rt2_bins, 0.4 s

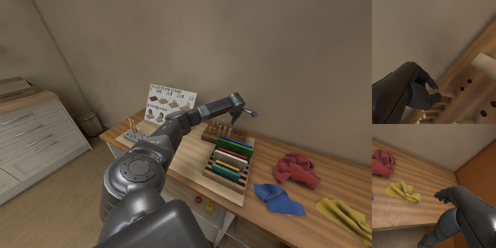R 503 -190 312, 0 0 -100, 100 0 0, 96, tips 15 -12 123, 21 106 124, 4 106 125, -13 107 122, -28 104 102. L 632 488 145, 0 18 -98, -94 -33 -6, 0, tips 15 -36 124, 16 -57 126, 6 -45 62, -10 -43 56, -22 -42 51. Base. Head 60 36. Camera 47 77 612, 40 70 -59, 86 -51 -2

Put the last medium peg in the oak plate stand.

0 128 128 128 128 128 128 0 128 128 128 128 128 128 128 128 128 128 128 128 128 128 128 128 128 126 128 128 128 255 128 134 130 127 123 130 128 128 128 128 128 128 128 128 128 128 128 128 128 128
